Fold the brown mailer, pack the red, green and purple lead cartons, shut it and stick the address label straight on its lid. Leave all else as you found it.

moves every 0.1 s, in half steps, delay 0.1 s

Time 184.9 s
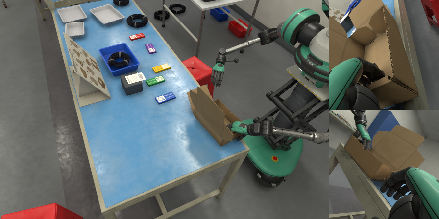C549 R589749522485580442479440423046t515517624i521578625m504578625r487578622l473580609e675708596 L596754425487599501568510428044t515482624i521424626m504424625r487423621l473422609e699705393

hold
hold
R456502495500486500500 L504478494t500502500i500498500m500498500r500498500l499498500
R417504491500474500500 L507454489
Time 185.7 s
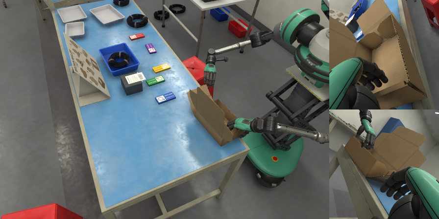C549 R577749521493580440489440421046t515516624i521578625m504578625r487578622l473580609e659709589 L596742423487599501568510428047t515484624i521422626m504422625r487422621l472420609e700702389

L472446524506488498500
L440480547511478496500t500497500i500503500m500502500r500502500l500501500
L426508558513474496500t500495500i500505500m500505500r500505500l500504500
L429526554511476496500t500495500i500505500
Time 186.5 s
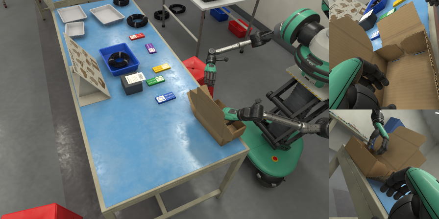C549 R578749521493580440489440421046t515516624i521578625m504578625r487578622l473580609e659709590 L580740437489599509582514444033t515478624i521430626m504429625r487429621l472425609e685702400

L498560501t500496500i500506500m500505500r500505500l500505500
L500550500t500495500i500506500m500505500r500505500l500505500
L502542499t500495500i500506500m500505500r500505500l500505500
L502536499t500495500i500506500m500505500r500505500l500506500
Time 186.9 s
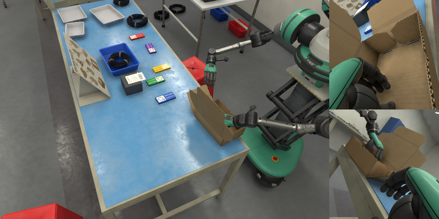C549 R578749521493580440489440421046t515516624i521578625m504578625r487578622l473580609e659709590 L579753438489599509582514444022t515473625i521437626m504435625r487435622l472431609e685706405

L502538499i500506500m500505500r500505500l500506500
Lt499497500i500507499m500505500r500505500l500506500
Lt499497501i500507500m500505500r500505500l500506500
Lm500505500r500505500l500506500
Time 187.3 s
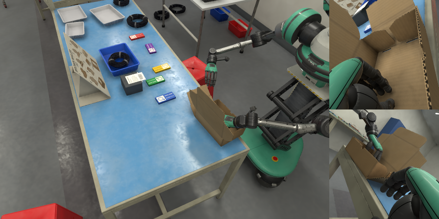C549 R579749521493580440490440421046t515516624i521578625m504578625r487578622l473580609e659709589 L579754437488599508582515444011t516469624i521445626m504441625r487441622l472439609e685706405

Lt499496500m500505500r500505500l500506500
Lt499494500m500505500r500505500l500505500
R493504498 Lt499493500
R489504499
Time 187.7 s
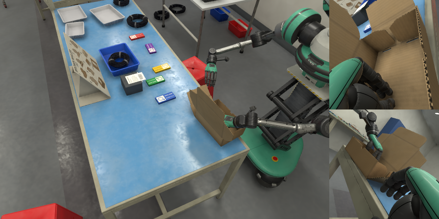C549 R579749521493580440490440421046t515516624i521578625m504578625r487578622l473580609e659710589 L579754437488599508582514444005t516468625i521450626m504448626r487447622l472446610e685705405

R489504499 Lt499491499
R491504499 Lt499489499
Lt499486496i500504498m500502499
Lt501477491i499510495m500505497
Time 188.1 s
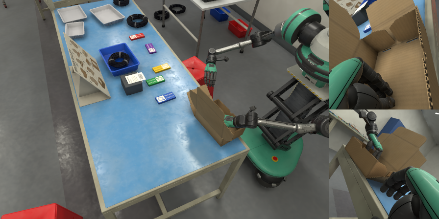C549 R578749521493580440490440421046t515516624i521578625m504578625r487578622l473580609e658710589 L579753437489599508582514444000t516465626i521450626m504449625r487449622l472447609e685705405

Lt502471487i499512494m500506496
Lt504465481i498518491m501508496
R496502495 L500532500t504468482 B500498500
R499502490 L504528492e507502496 B500496500
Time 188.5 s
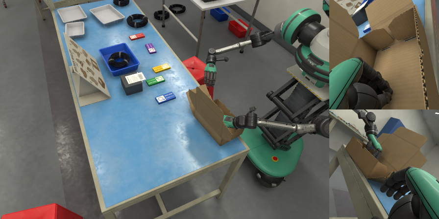C549 R578749521493580440489440421046t515516624i521578625m504578625r487578622l473580609e658710589 L579755437488599508582515444000t515455622i522449625m504453623r487449622l472447609e685706405

R501504485 L508528487 B500493500
R505504482 L511528482t504471484 B500490500
R507502477 L512528477 B500487500
R507502475 L513528475 B500486500
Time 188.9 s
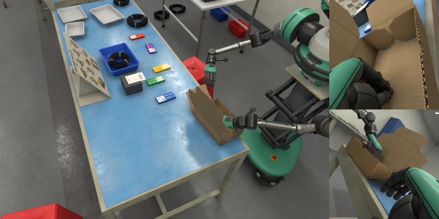C549 R577749520493580440489440421046t515516624i521578625m504578625r487578622l473580609e658710591 L579755437487599509581516444000t516454622i522449625m506453624r487449622l472447609e685706406

R508502472e503500501 L513528475 B500485500
R508502474 L513528475m499506496 B500486500
R507502477 L512528477 B500487500
R504502480 L511528482 B500489500
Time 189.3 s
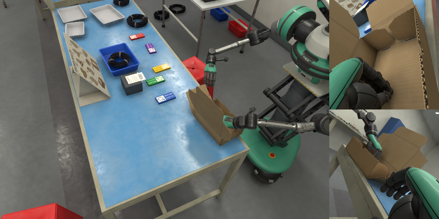C549 R578749521493580440489440421046t515516624i521578625m504578625r487578622l473580609e656711597 L579755437487599509582516444000t516454622i522449625m505453624r487449622l472447609e686706409

R503502482 L508528487 B500491500
R501502489 L506528492 B500495500
hold
hold
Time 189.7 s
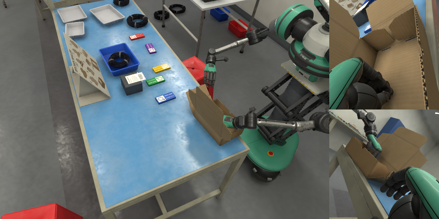C549 R577749521493580440489440421046t515516624i521578625m504578625r487578622l473580609e655711600 L578755437487599509582516444000t515454622i522450625m504454623r487449622l472447609e686705410

L497514499500500500500
L497524499
L497526499
hold
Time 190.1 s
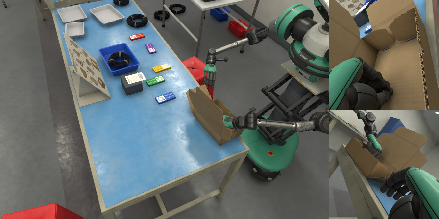C549 R577749521493580440489440421046t515516624i521578625m504578625r487578622l473580609e655711600 L578755437486599510581517444000t515453622i522450625m504453623r487449622l472447609e686706411

hold
hold
R470504485498500501500
R442508470496500501500
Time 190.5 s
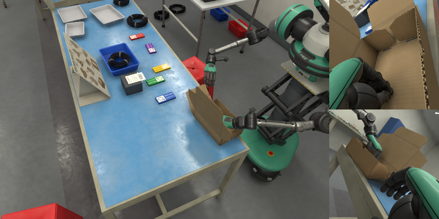C549 R577749521493580440489440421046t515516624i521578625m504578625r487578622l473580609e655711600 L578755437486598510581517444000t515453622i522450625m504453623r487449622l472447609e686706411

R429508462496500499500
R429508464496500499500
R429508464496500501500
R434508465496500499500t500499500m500501500
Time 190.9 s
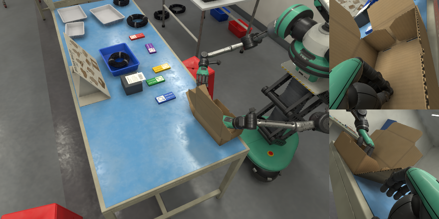C549 R563750514492577437490437423046t515516624i521578625m504578625r487578622l473580609e645714588 L578755437486598510581518444000t515453622i522450625m504453623r487449622l472447609e686706411

R459498469487500494500
R481496466477498488500t489503501i500501500r500501500l500501500
R493496465470498486500t486509501
R495494464466498486500t482508501l500501500
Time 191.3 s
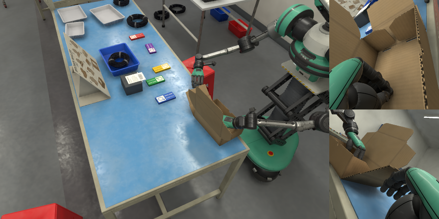C549 R558748509499571430486430430061t531502623i521578625m504578625r487579622l473581609e636713578 L578755437485598510581518444000t515453622i522449625m504453623r487449622l472447609e686706411

R497490465466496486500t484519501i500495500m500498500r500501500l500501500
R497486465466496486500t486532498i500490499m500496499r500501500l500501500
R497484465466496486500t488543495i499485497m500493498r500501500
R500486466467496483500t494536493i499489498m500495499r500501500l500501500
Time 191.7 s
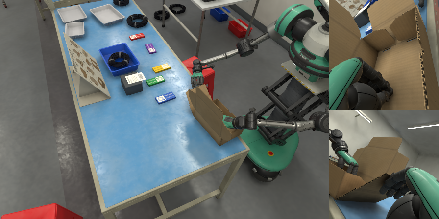C549 R558745503509554416478419446039t520519624i521571625m504576624r487580622l473582609e633713570 L578755437485598510581518445000t515453622i522449625m504453623r487449622l472447609e686706411

R504488473469496483500t497486501i500512501m500506501r500501500
R506486473472496484500t497480505i501511503m500504502r500496500l500496500
R514482453478492497500t497475504i501515501m500508501r500502500l500501500
R522478432485490511500t499494501i500502500m500500501r500498500l500498500
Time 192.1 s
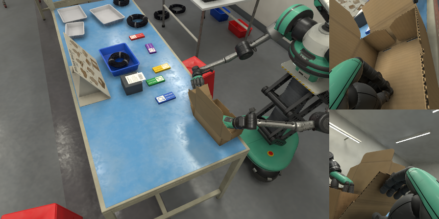C549 R559741497516535408471413461038t516523623i521575625m504577625r487580622l473582609e628711559 L578755437486598510581518445000t515453622i522449625m504453623r487449622l472447609e686706411

R527474422489490518500t500494500i500506500m500505500r500505500l500505500
R528476426492490521500t500498500i500503500m500501500r500501500l500501500
R518484444505492522500t500494500i500508500m500505500r500505500l500504500e507506496
R507494464520496523500t500498500i500505500m500501500r500501500l500501500e506508519
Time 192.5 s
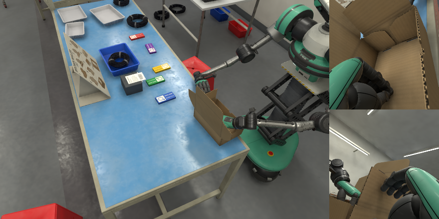C549 R566735481519529406485406468053t515513624i521581625m504581625r487582622l473584610e629711552 L578755437486598510581518444000t515453622i522449625m504453623r487449622l472447609e686706411

R501500479529496524500t500496500i500507500m500504500r500504500l500504500
R501500479531496524500t500498500m500502500r500502500l500502500
R501502477531498524500t500497500i500506500m500504500r500504500l500503500
R501504477531498524500t500497500
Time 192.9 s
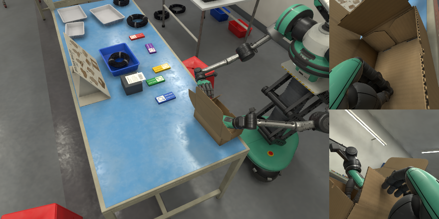C549 R567735477515550415502414450062t515509624i521587625m504585625r487585622l472588610e630712556 L578755437486598510581517444000t515453622i522450625m504453623r487449622l472447609e686706411

R503502476531496524500i500504500l500502499
R501502477531498524500t500499500i500501500
R499506477530500526500
R494510481526502527500i501498500m500499500r500499500l500499500
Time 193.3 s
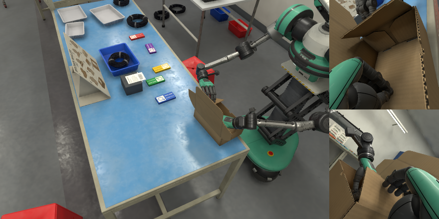C549 R567736473506569428517428432067t515507624i521591625m504587625r487587622l473589609e629712560 L578755437486598510581518444000t515453622i522450625m504453623r487449622l472447609e686706411

R493512483524504528500t500503500i500498500l500499501
R493514483526506529500t500508500i500495501m500498500
R494514483526504529500t501514499i500491500m500496499
R493512483526504529500t501513499i500491500m500496499r500499500l500498500
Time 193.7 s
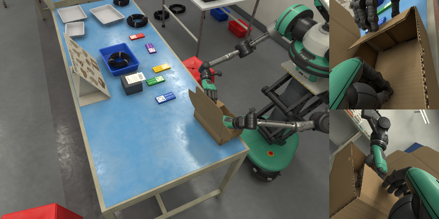C549 R566738470488581442528447420061t515512624i521589625m504585625r487587622l472589609e629711563 L578755437486598510581518444000t515453622i522450625m504453623r487449622l472447609e686706411

R493514483526504527500t500494500i500496500m500501500
R493514483523502526500t499492500i500497500m500501500r500498500l499501499e488488508
R491520484521494519500t499491500r500498500l500499500
R488524489518484509500t500499500i500497500m500498500r500498500l500497500
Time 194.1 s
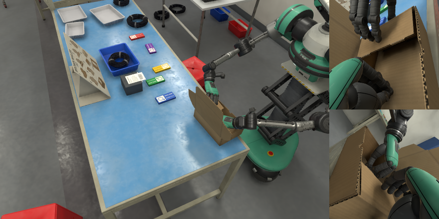C549 R564741467471585457535467412058t515511624i521584625m504584625r487585622l472588609e627709565 L578755437485598510581518444000t515453622i522449625m504453623r487449622l472447609e686706411

R486526490516478503500t500506500i500498500m500499500r500494500l500493500
R486526490517478501500t501510500i500497500m500499500
R488526489517478501500
R489526491517480501500t500506499i500496500m500498500r500497500l500498500
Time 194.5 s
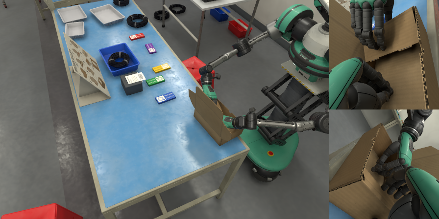C549 R562746466475589463549479415052t515515624i521582625m504583625r487580622l472581609e622705557 L578755437486598510581518444000t514453622i522450625m504453623r487449622l472447609e686706411

R487524494515488501500t500506499i500496500m500497500r500497500l500498500
R488518495515498499500i500496500l500498500
R488516495515504499500t500506500i500495500m500497500r500498500l500498500
R488516495515504499500t500507500i500495500m500497500r500498500l500498500
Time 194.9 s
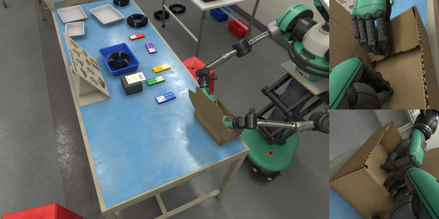C549 R560749465477593471554488417046t515519624i521580625m504580625r487577622l472579609e619700550 L578755437486598510581518444000t514453622i522449625m504453623r487449622l472447609e686706411

R488516495515504499500t500507500i500494500m500497500r500498500l500497500
R488514495515504499500t500509499i500493500m500497500r500497500l500497500
R488516495515504499500t500510498i500492499m500496499r500497500l500497500
R489512497512504498500t500511498i500492499m500496500r500496500l500497500
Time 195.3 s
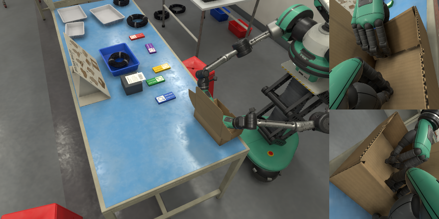C549 R559752465476595481552496415037t515523624i521575625m504576625r487574622l472576609e618697545 L578755437485598510581518444000t514453622i522450625m504453623r487449622l472447609e686706411

R491508499503500497500t500512498i500493499m500496500l500497500
R494500500492498494500t501511498i500494499m500496500r500497500l500497500
R494498502487496492500t500512497i499493499m500496499r500497500l500497500
R494498502487496492500t500514497i499492499m500496500r500497500l500497500
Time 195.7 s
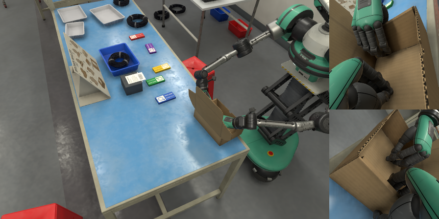C549 R557752466479596482552495414027t516528623i521570625m504571625r487570622l473572609e617695542 L578755437486598510581518444000t514453622i522450625m504453623r487449622l472447609e686706411

R494496502487494492500t500513496i500491498m500496499r500497500l500497500
R494494502485496492500t500515496i500489498m500496500l500497500
R496494499487496494500t500516495i500488497m500495499r500497500
R496496499492496494500t500517495i499488497m500495499l500498500
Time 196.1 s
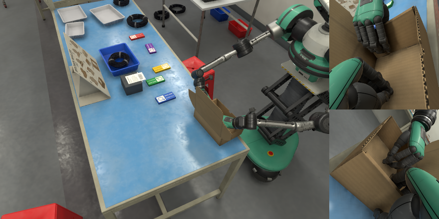C549 R557752467485595472554484417023t516531623i521569625m504568625r487567622l473568609e617694540 L578755437486598510581518444000t514453622i522450625m504453623r487449622l472447609e686706411

R496496499492498496500t500519494i499488497m500495499r500497500l500498500
R496496501492498496500t500521493i500487497r500496499l500498500
R496496501492498496500t500522492i500486496m500494498r500495498l500498500
R496496501494498496500l500498500
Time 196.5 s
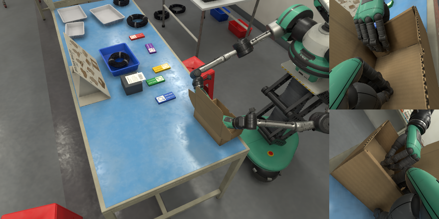C549 R557752467488594467555478419021t516531623i521568625m504567625r487566622l473566609e616692538 L578755437486598510581518445000t514453622i522450625m504453623r487449622l472447609e686706411

Rt500522492i499486496m501493498
hold
Rr501497499
Rt500523492
Rt500525491i500486496
Rt500523492
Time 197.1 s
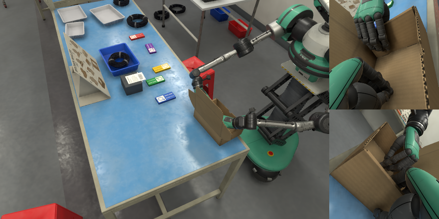C549 R557751467490593465555476420020t516531624i521567625m504566625r488565622l473564609e616690536 L578755437486598510581518444000t514453622i522450625m504453623r487449622l472447609e686706411

R496498501498500501500
R498498501490498503500t499522492 L504528499
R499498503482496508500 L504532499
R497496505478494511500
R497496505477494514500m500494497
